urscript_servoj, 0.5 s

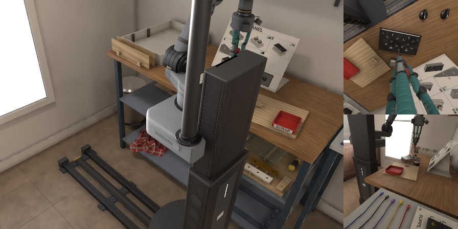R joints 23 73 23 84 -25 86 132, 169 -438 1087, 0 0 -100, 95 30 0, 31. Torso joints 790. Base. Camera -543 791 1745, 54 -59 -60, -72 -70 5
servoj([0.3929, 1.2723, 0.4095, 1.4611, -0.4413, 1.5091, 2.3022])
rq_move(194)
set_torso([0.790])
set_base([0.000, 0.000, 0.0000])

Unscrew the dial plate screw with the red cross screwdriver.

servoj([0.4006, 1.2648, 0.4148, 1.5181, -0.4074, 1.4238, 1.9503])
rq_move(253)
